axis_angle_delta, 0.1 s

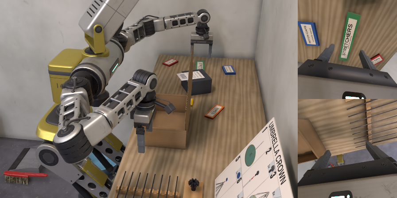R 285 -260 142, 0 0 -100, 0 -100 0, 110. L 393 602 84, 0 0 -100, -100 -7 0, 78. Base. Camera 507 -1248 858, -18 85 -49, 98 20 -1

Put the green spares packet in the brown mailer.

right position: 0.0 0.0 0.0
left position: 0.0 0.0 -0.4; rotation: 0.75 -0.64 0.18 0.1
base: 0.0 0.0 0.0
